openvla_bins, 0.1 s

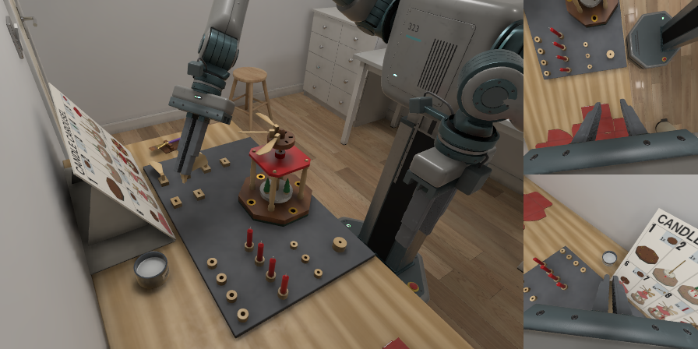R -169 -14 694, -30 95 7, -91 -31 28, 8. L 259 97 544, -6 78 62, 85 -28 45, 45. Base. Camera 622, 6 -78 -62

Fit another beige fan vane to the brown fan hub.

133 126 123 127 138 138 0 128 128 128 128 128 128 89 128 128 128
